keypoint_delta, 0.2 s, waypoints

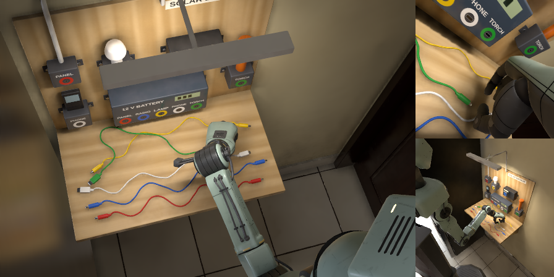R 135 1463 664, 22 98 3, 11 -5 99, 10, tips 22 35 129, 24 77 130, 8 53 90, -14 48 80. Base. Camera 2405, 6 90 43, 100 -7 0

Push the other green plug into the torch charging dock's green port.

R492509502500500495501500504t500500500i500499500m500500500r500500500 B500500500
